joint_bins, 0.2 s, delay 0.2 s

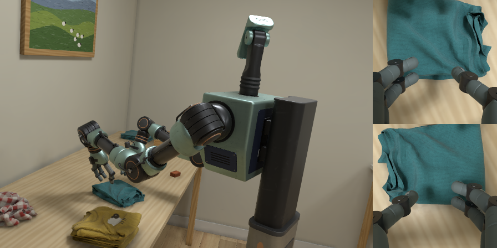R joints 39 -9 69 17 -106 15, 593 -67 89, -2 41 -91, 100 -5 -5, 44, tips 0 -31 146, 12 30 147, -12 30 147. L joints 44 -10 60 18 -106 7, 603 60 91, -8 -40 -91, -99 9 5, 44, tips 0 31 146, 12 -30 147, -12 -30 147. Torso joints 711. Base. Camera -422 1064 646, 54 -82 -19, -82 -56 12

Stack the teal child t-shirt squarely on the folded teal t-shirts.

123 127 139 127 123 129 88 128 128 128 128 128 128 128 128 128 123 127 140 127 123 129 88 128 128 128 128 128 128 128 128 128 128 152 126 128
